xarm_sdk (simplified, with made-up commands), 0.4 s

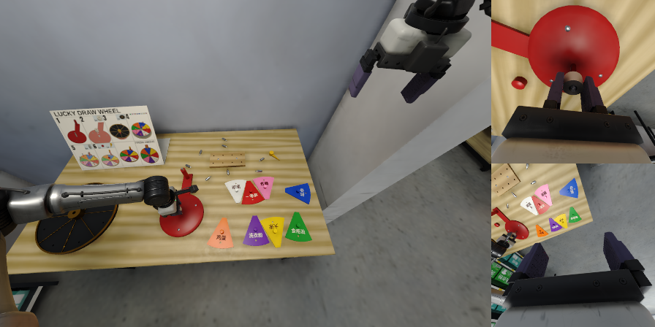R 582 -201 546, 0 0 -100, 0 -100 0, 94. L 392 331 84, 0 0 -100, -91 -43 0, 31. Base. Head 11 56. Camera 230 13 737, 55 10 -83, 18 -98 0
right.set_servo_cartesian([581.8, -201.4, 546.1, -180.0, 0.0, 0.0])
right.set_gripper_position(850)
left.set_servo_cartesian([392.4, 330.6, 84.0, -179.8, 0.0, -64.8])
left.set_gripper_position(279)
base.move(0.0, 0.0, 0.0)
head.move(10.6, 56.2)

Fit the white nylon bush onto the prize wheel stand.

right.set_servo_cartesian([582.0, -201.4, 546.2, -180.0, 0.0, 0.0])
left.set_servo_cartesian([392.1, 331.1, 47.5, -179.7, -0.1, -64.8])
left.set_gripper_position(0)
base.move(-0.1, -0.2, 0.0)
